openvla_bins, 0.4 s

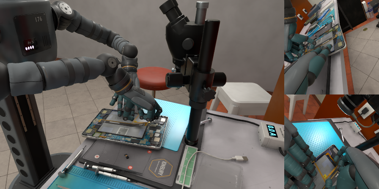R -2 87 655, -5 89 46, 100 0 10, 31, tips 16 16 107, 16 80 108, 6 44 74, -10 40 66, -21 39 60. L -64 50 786, 0 92 40, 1 -40 92, 30, tips 56 -104 75, 27 -142 98, 4 -155 99, -17 -144 98, -40 -121 87. Camera 415, 2 -88 -48

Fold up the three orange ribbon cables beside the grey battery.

137 122 126 128 128 128 75 128 128 128 128 128 128 128 128 128 128 128 128 128 128 128 128 128 128 128 128 128 40 128 128 128 128 128 128 128 130 129 128 128 128 128 128 128
